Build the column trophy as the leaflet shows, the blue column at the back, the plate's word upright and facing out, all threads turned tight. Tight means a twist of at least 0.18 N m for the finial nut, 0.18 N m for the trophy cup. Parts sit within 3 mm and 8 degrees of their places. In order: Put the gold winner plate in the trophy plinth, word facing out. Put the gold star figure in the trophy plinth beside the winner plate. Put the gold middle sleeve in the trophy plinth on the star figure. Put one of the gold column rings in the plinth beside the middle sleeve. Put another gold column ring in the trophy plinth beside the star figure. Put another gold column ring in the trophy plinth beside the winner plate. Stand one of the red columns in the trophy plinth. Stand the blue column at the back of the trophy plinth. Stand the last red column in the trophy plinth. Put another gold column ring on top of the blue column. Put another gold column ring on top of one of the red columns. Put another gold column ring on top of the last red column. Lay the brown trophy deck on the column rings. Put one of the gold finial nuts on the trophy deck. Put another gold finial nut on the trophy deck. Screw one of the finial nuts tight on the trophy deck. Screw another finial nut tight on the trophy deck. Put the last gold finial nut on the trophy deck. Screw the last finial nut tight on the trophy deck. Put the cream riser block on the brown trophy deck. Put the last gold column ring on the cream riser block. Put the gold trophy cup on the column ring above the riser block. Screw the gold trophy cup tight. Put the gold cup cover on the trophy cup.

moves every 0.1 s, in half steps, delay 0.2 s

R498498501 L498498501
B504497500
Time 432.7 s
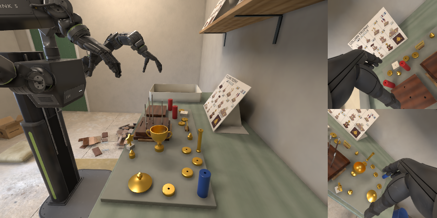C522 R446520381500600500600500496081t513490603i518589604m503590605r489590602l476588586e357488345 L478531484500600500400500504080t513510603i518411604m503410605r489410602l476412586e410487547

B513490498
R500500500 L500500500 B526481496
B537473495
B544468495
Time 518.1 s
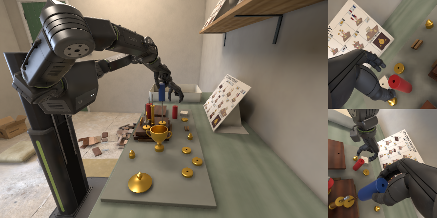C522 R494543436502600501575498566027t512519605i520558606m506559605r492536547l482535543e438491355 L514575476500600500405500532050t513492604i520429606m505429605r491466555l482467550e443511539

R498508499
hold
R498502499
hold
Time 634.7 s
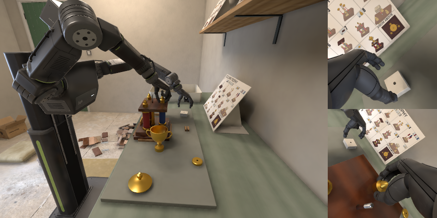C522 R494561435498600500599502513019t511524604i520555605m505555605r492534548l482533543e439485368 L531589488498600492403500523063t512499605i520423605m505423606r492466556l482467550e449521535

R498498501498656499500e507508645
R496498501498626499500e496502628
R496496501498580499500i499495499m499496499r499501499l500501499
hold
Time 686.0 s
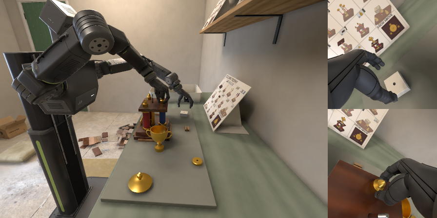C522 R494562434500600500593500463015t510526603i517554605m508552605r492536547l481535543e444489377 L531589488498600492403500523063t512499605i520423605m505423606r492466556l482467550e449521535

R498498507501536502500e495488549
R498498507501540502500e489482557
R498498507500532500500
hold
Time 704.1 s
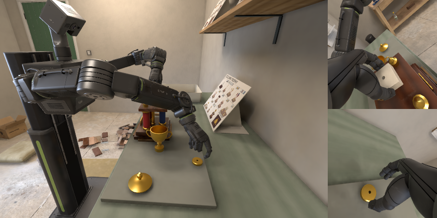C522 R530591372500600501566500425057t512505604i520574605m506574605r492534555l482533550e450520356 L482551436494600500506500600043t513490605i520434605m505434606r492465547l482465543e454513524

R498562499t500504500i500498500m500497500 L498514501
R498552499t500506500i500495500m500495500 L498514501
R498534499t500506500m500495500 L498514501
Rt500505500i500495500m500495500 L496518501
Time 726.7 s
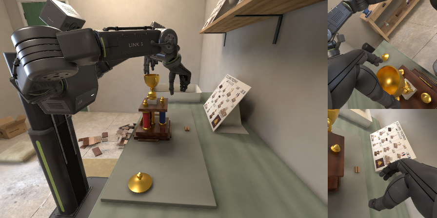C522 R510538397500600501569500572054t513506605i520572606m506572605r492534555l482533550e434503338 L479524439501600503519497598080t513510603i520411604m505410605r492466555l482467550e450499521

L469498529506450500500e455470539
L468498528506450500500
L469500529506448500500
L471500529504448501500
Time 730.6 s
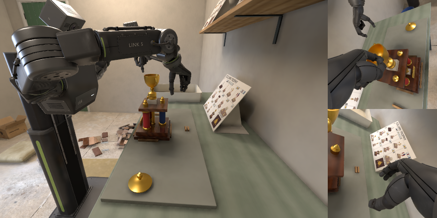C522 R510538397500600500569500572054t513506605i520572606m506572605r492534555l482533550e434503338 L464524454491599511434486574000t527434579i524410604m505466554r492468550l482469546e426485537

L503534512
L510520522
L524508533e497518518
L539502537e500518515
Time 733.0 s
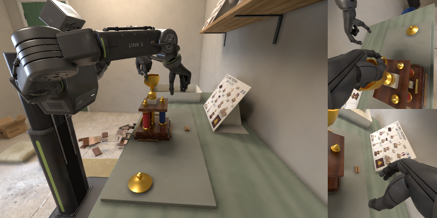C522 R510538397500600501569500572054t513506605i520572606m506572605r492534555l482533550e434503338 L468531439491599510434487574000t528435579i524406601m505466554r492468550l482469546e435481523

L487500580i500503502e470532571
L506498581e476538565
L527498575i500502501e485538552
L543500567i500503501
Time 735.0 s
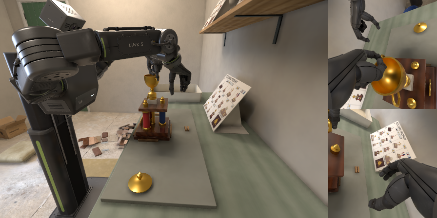C522 R510538397500600500569500572054t513506605i520572606m506572605r492534555l482533550e434503338 L481531437491599511434486574000t528435579i523407602m505466554r492468550l482469546e440484520

L421500528
L429500543i501501500
L451498539
L470498525i501502501
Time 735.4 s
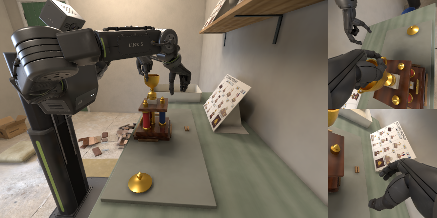C522 R510538397500600501569500572054t513506605i520572606m506572605r492534555l482533550e434503338 L469531438491599510434486574000t528435579i524406601m505466554r492468550l482469546e435480522

hold
L495500504
hold
hold
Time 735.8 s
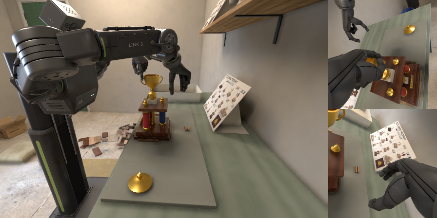C522 R510538397500600500569500572054t513506605i520572606m506572605r492534555l482533550e434503338 L464531442491599510434486574000t528435579i525407602m505466554r492468550l482469546e431481527

Li499501500
hold
L495500512i499502500
L489500536
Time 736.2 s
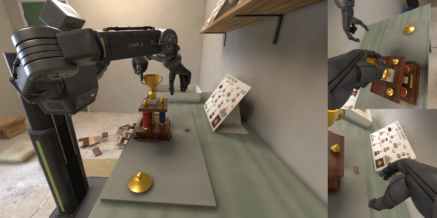C522 R510538397500600500569500572054t513506605i520572606m506572605r492534555l482533550e434503338 L464531442491599510434486574000t528435579i525407602m505466554r492468550l482469546e432481527

L487500560
L496498576i499502501e472530564
L512498580e475534559
L531498574e484534548
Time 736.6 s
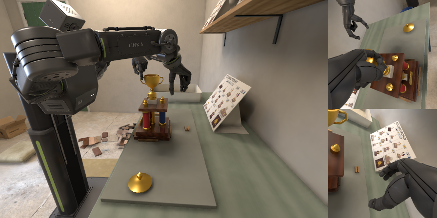C522 R510538397500600501569499572054t513506605i520572606m506572605r492534555l482533550e434503338 L463532447491599510434486574000t528435579i524409602m505466554r492468550l482469546e430483531

L549500563i500501501e497532534
L563500547i500500501e509526516
L573500530i500499500e520518499
L577500510e531510479
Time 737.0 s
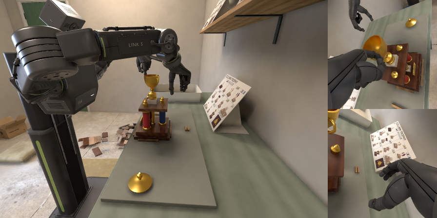C522 R510538397500600500569500572054t513506605i520572606m506572605r492534555l482533550e434503338 L469531459491599510435486574000t528435579i524409603m505466554r492468550l482469546e427489540

L578500489i499500500e540500464
L572500469i499499499
L561500452
L546500435i499498499
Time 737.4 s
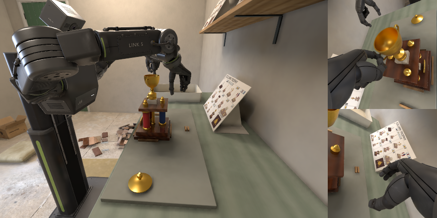C522 R510538397500600500569500572054t513506605i520572606m506572605r492534555l482533550e434503338 L480531460490599510435486574000t528435579i524409603m505466554r492468550l482469546e430490538

L527500426
L507498419
L486498421e520476438
L466498424
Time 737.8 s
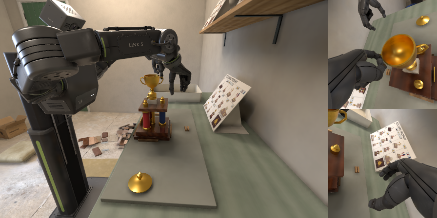C522 R510538397500600500569500572054t513506605i520572606m506572605r492534555l482533550e434503338 L487532450490599511435485574000t528435579i523408602m505466554r492468550l482469546e438488529

L449498435i501498499
L434500450
L425500469
L418500490e473478507
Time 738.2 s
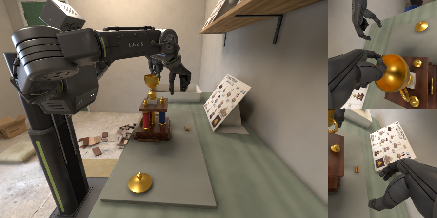C522 R510538397500600500569500572054t513506605i520572606m506572605r492534555l482533550e434503338 L483531439491599511434486574000t528435579i523408602m505466554r492468550l482469546e440484520

L418498510i501500500
L421498530
L432498548
L447500563i501501501
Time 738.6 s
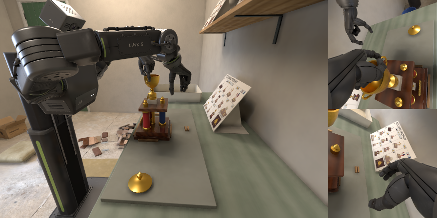C522 R510538397500600501569500572054t513506605i520572606m506572605r492534555l482533550e434503338 L471532437491599510434486574000t528435579i524406601m505466554r492468550l482469546e436481521

L465500574i501502501
L483500580e467530569
L504500582e472534564
L523500577i500502501e481534553
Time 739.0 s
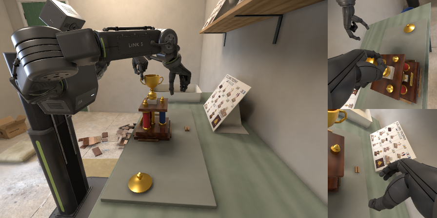C522 R510538397500600501569499572054t513506605i520572606m506572605r492534555l482533550e434503338 L463532446491599510434487574000t528435579i525406601m505466554r492468550l482469546e430482530

L543500567e494534539
L559500554i499502501e506528521
L570500537
L577500516
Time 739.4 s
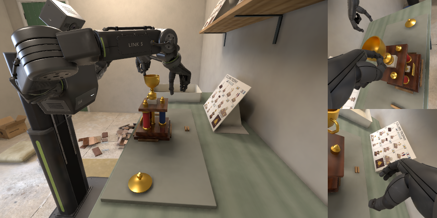C522 R510538397500600501569500572054t513506605i520572606m506572605r492534555l482533550e434503338 L467532457491599510434486574000t528435579i526408602m505466554r492468550l482469546e427487539

L578500495i498500500
L574500475
L564500455
L552500440i499499499e544484434
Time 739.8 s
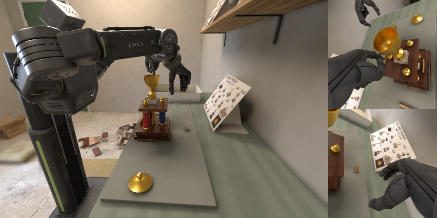C522 R510538397500600500569500572054t513506605i520572606m506572605r492534555l482533550e434503338 L479532460490599510435486574000t528435579i524409603m505466554r492468550l482469546e430490539

L534500428
L513498422
L495498421i500498499
L472498423
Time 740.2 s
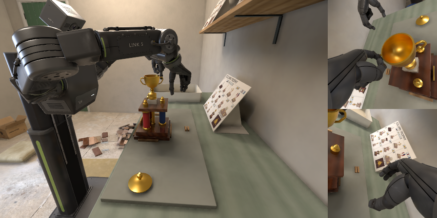C522 R510538397500600500569500572054t513506605i520572606m506572605r492534555l482533550e434503338 L487532451490599511435485574000t528435579i523409602m505466554r492468550l482469546e437488530

L454498432e504474455
L437500445i501499500e491472469
L427500462e483472484
L419500483e476478503
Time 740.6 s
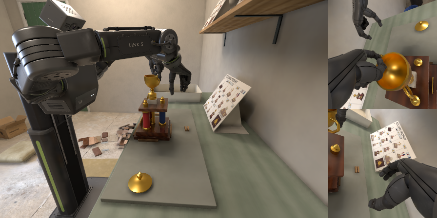C522 R510538397500600500569500572054t513506605i520572606m506572605r492534555l482533550e434503338 L484532440491599511434486574000t528435579i523408602m505466554r492468550l482469546e440485521

L418500502i502499500e470482519
L420498524
L429498543
L442500560
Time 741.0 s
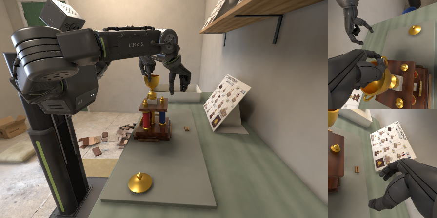C522 R510538397500600501569500572054t513506605i520572606m506572605r492534555l482533550e434503338 L472532436491599510434486574000t528435579i524406602m505466554r492468550l482469546e436480520

L458500566
L475500561i500502500
L490500546
L497500528
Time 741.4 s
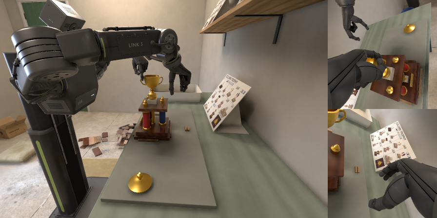C522 R510538397500600501569500572054t513506605i520572606m506572605r492534555l482533550e434503338 L464532445491599510434487574000t528435579i525406601m505466554r492468550l482469546e430481529

hold
Li499502501
hold
hold
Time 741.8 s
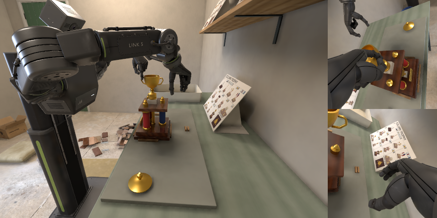C522 R510538397500600501569500572054t513506605i520572606m506572605r492534555l482533550e434503338 L463532449491599510434486574000t528435579i525407601m505466554r492468550l482469546e428484534

hold
L496488501i499501501
L498474501e493490496
L500454500500496500500
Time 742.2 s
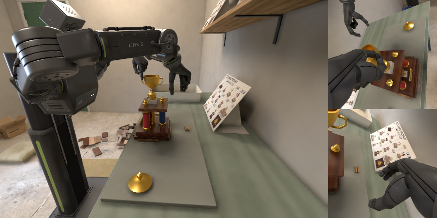C522 R510538397500600500569500572054t513506605i520572606m506572605r492534555l482533550e434503338 L463532449491599510434486574000t528435579i525408602m505466554r492468550l482469546e428484534

L504442499500492500500
L507448496498480499500
L512460490497468497500
L517476487496456495500i500499499
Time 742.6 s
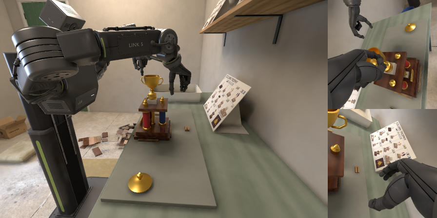C522 R510538397500600500569500572054t513506605i520572606m506572605r492534555l482533550e434503338 L464526449490599510433486573000t528435579i524408603m505466554r492468550l482469546e427482533

L519488486496452495500e486464464
L521494486496450495500e485462461
L523498485496450495500
L523498485498450494500e498472455
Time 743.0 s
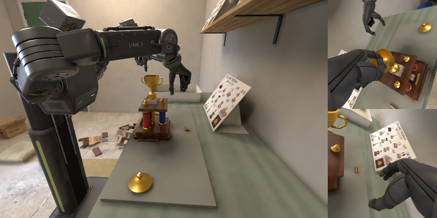C522 R510538397500600500569500572054t513506605i520572606m506572605r492534555l482533550e434503338 L466522447490599506418488556000t528435579i524408602m505466554r492468550l482469546e425477529

L522500483498450494500e509480456
L522502483498450494500
L522502483498450494500
L522502483498450494500
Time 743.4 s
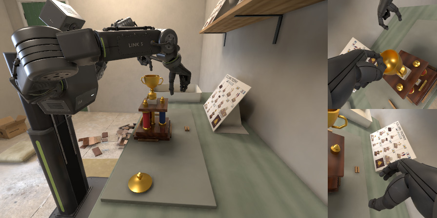C522 R510538397500600500569500572054t513506605i520572606m506572605r492534555l482533550e434503338 L471522444492600502405491530000t528435579i524408602m505466554r492468550l482469546e424472521

L520502484500450494500
L520502484500452494500
L521504486500452494500
L522504483500452494500e497480430
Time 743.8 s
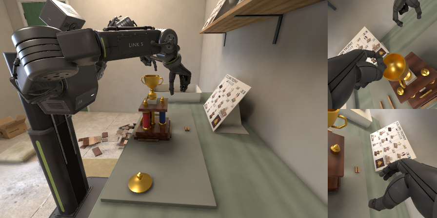C522 R510538397500600500569500572054t513506605i520572606m506572605r492534555l482533550e434503338 L474522442494600500400494507000t528435579i524408602m505466554r492468550l482469546e424469515

L523506485500450494500e496482426
L522506483502450493500
L520508484502450493500
L517508487502456493500
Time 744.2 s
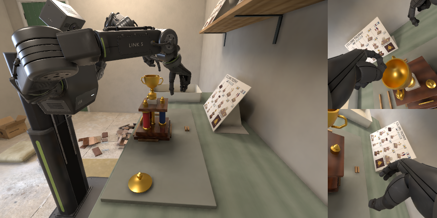C522 R510538397500600500569500572054t513506605i520572606m506572605r492534555l482533550e434503338 L478523439496600499402496481000t528435579i524408602m505466554r492468550l482469546e424466505

L514508490501464496500
L507506496501476496500
hold
hold
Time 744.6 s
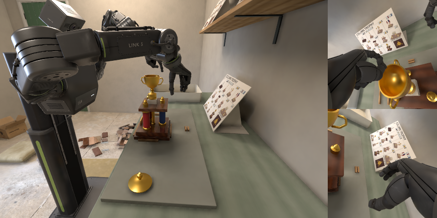C522 R510538397500600501569500572054t513506605i520572606m506572605r492534555l482533550e434503338 L481525437499600500409499459000t528435579i524408602m505466554r492468550l482469546e424465495

hold
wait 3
Lt500501502
Lt499513513i499501501m500501510
Lt494540526i498502502m500493533r500500501
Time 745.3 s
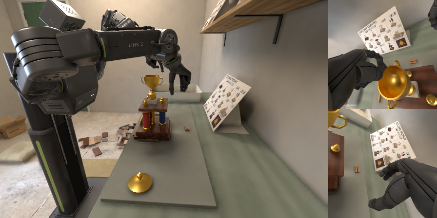C522 R510538397500600501569500572054t513506605i520572606m506572605r492534555l482533550e434503338 L482525437500600500410500455000t528435579i524408602m505466554r492468550l482469546e424465492

Lt488562523i497503503m500465548r500499504l500499502
Lt488557511i497503502m502446538l501499502
Lt490540498m501459517
Lm499474502l501500501
